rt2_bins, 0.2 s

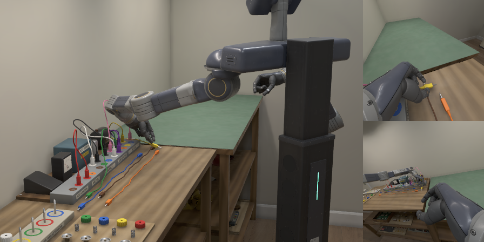R 361 -240 241, -33 76 -56, 85 49 17, 14, tips 15 26 124, 15 67 126, 6 44 74, -10 41 66, -21 39 60. L 592 171 43, -40 -32 -86, -63 78 0, 6, tips 16 -31 123, 16 -62 124, 6 -43 73, -10 -40 65, -21 -39 59. Base. Camera -1323 1406 681, 79 -57 -24, -59 -81 0

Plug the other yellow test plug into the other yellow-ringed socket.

0 128 128 128 128 128 128 218 128 128 128 128 128 128 128 128 128 128 128 128 128 128 128 127 125 120 127 129 129 250 128 127 128 129 130 127 129 128 128 129 128 128 128 128 129 128 128 128
